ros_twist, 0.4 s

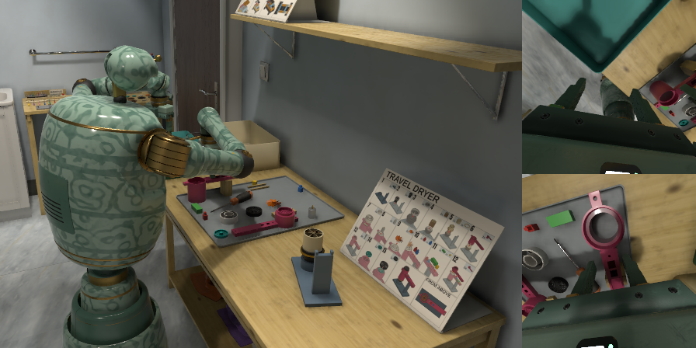R 475 48 110, 0 1 -100, 31 95 0, 48. L 439 301 210, 0 0 -100, 19 -98 0, 80. Base. Camera -628 -1230 792, 68 63 -38, 68 -73 3

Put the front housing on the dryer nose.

right_twist: {linear: {x: 0.001, y: 0.004, z: -0.020}, angular: {x: -0.01, y: -0.01, z: 0.01}}
right_gripper: {position: 0.048}
left_twist: {linear: {x: 0.000, y: 0.000, z: 0.000}, angular: {x: 0.00, y: 0.00, z: 0.00}}
left_gripper: {position: 0.080}
cmd_vel: {linear: {x: 0.000, y: 0.000}, angular: {z: 0.000}}
